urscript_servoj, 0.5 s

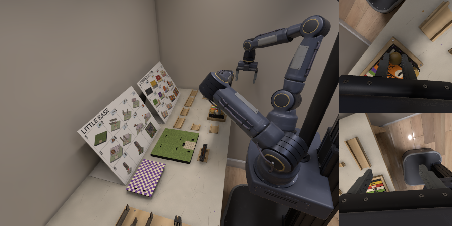R joints 23 -6 -6 107 -19 70 68, 295 -423 174, 0 0 -100, -100 3 0, 98. L joints -24 66 48 82 -56 77 -138, 369 -172 61, 0 0 -100, 68 73 0, 24. Torso joints 453. Camera 157 793 667, 44 -72 -53, -87 -48 -7
servoj([0.4051, -0.1110, -0.1028, 1.8720, -0.3362, 1.2220, 1.1811]) # right
rq_move(27) # right
servoj([-0.4115, 1.1511, 0.8364, 1.4247, -0.9787, 1.3371, -2.4014]) # left
rq_move(198) # left
set_torso([0.453])

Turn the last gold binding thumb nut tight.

servoj([0.4050, -0.1101, -0.1026, 1.8716, -0.3364, 1.2221, 1.1816]) # right
rq_move(26) # right
servoj([-0.3960, 1.1643, 0.8620, 1.4251, -0.9992, 1.3521, -2.5931]) # left
rq_move(221) # left
